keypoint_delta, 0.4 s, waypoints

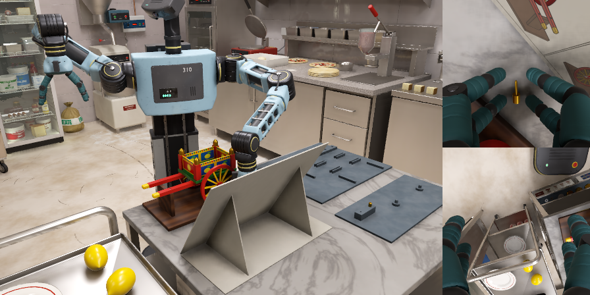R -509 281 1164, 0 100 0, 96 0 28, 112, tips 19 -66 131, 19 66 131, -19 66 131, -19 -66 131. L 80 626 1058, 7 100 0, -8 0 -100, 22, tips 19 19 131, 19 -19 131, -19 -19 131, -19 19 131. Base. Camera 645, -1 37 93, 100 2 0

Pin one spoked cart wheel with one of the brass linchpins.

R500500500 L500502500499501495500501504i500500500m500508500r500493501 B500500500
